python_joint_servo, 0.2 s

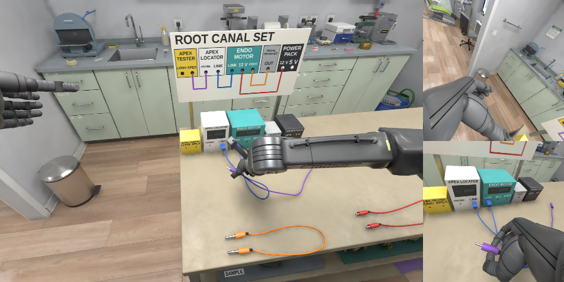R joints 93 50 -107 125 51 -70 136, 491 -133 100, 11 49 -87, 74 -62 -26, 3, tips 15 27 91, 16 46 92, 6 38 53, -8 36 47, -18 35 43. L joints 1 131 35 138 -95 66 -4, 442 204 412, 76 -45 -47, -33 -89 32, 81, tips 13 10 103, 18 -89 104, 3 -89 105, -11 -90 102, -24 -88 86. Torso joints 756. Base. Head -7 41. Camera 136 -13 554, 74 -10 -66, -13 -99 0
right.servo_j([1.630, 0.881, -1.859, 2.174, 0.892, -1.227, 2.366])
right.gripper.move(0.003)
right.move_thumb(0.015, 0.027, 0.091)
right.move_index(0.016, 0.046, 0.092)
right.move_middle(0.006, 0.038, 0.053)
right.move_ring(-0.008, 0.036, 0.047)
right.move_little(-0.018, 0.035, 0.043)
left.servo_j([0.012, 2.294, 0.613, 2.414, -1.663, 1.147, -0.075])
left.gripper.move(0.081)
left.move_thumb(0.013, 0.010, 0.103)
left.move_index(0.018, -0.089, 0.104)
left.move_middle(0.003, -0.089, 0.105)
left.move_ring(-0.011, -0.090, 0.102)
left.move_little(-0.024, -0.088, 0.086)
torso.move(0.756)
base.move(0.000, 0.000, 0.000)
head.move(-0.130, 0.720)

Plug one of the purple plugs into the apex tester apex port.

right.servo_j([1.630, 0.865, -1.855, 2.157, 0.899, -1.226, 2.363])
right.gripper.move(0.000)
right.move_thumb(0.016, 0.033, 0.088)
right.move_index(0.017, 0.041, 0.088)
right.move_ring(-0.009, 0.036, 0.047)
left.servo_j([0.011, 2.294, 0.613, 2.413, -1.664, 1.147, -0.075])
